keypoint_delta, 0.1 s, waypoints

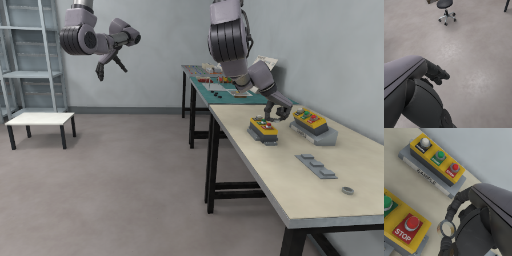R 349 311 976, 1 100 0, 99 -1 17, 14, tips 14 26 108, 22 64 110, 5 45 63, -12 43 56, -28 40 51. L -375 188 1274, 23 92 33, 95 -28 13, 96, tips 15 12 123, 26 -105 124, 5 -106 125, -16 -106 122, -40 -102 103. Base. Camera 1211, 1 34 94, 100 -4 0

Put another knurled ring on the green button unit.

R495503541516499492480500508t501505498i499493497m500500501r500499500l500500500 L500500500 B500501500
